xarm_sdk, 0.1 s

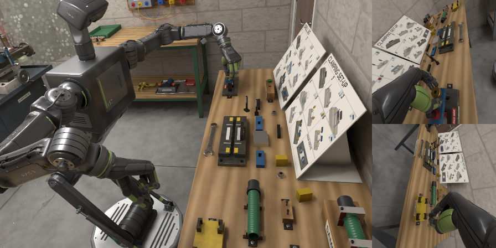R 454 -449 201, 35 -20 -91, 40 91 -4, 0, tips 14 37 123, 19 48 125, 6 44 68, -10 41 60, -22 40 55. L 444 464 101, -1 -1 -100, -69 72 0, 27, tips 16 -25 124, 24 -67 125, 6 -67 125, -10 -42 58, -22 -39 53. Base. Camera 748 -837 703, -34 77 -54, 94 33 -12
right.set_servo_cartesian([454.3, -448.8, 201.0, -177.4, 23.7, 157.2])
right.set_gripper_position(0)
right.move_thumb(13.9, 37.5, 122.9)
right.move_index(18.8, 48.3, 124.7)
right.move_middle(6.1, 43.8, 68.1)
right.move_ring(-9.8, 41.4, 60.3)
right.move_little(-21.8, 39.6, 54.8)
left.set_servo_cartesian([444.1, 464.2, 100.8, 179.7, -0.8, -136.4])
left.set_gripper_position(238)
left.move_thumb(15.9, -25.4, 124.4)
left.move_index(23.8, -67.3, 125.1)
left.move_middle(5.7, -67.1, 125.1)
left.move_ring(-9.7, -41.6, 57.8)
left.move_little(-21.7, -39.4, 52.8)
base.move(0.0, 0.0, 0.0)

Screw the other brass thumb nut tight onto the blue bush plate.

right.set_servo_cartesian([452.5, -449.1, 201.6, -177.4, 23.7, 157.2])
right.move_thumb(14.8, 40.3, 122.0)
right.move_index(18.5, 50.1, 124.7)
right.move_middle(6.1, 43.8, 68.0)
right.move_ring(-10.0, 41.6, 60.5)
right.move_little(-21.0, 40.1, 55.5)
left.set_servo_cartesian([442.0, 464.1, 101.8, 179.7, -0.3, -114.4])
left.move_thumb(15.6, -26.4, 124.1)
left.move_index(23.7, -69.0, 125.2)
left.move_middle(5.6, -68.6, 125.1)
left.move_ring(-9.8, -41.7, 57.9)
left.move_little(-20.9, -39.9, 52.2)
base.move(-0.1, 0.0, 0.0)
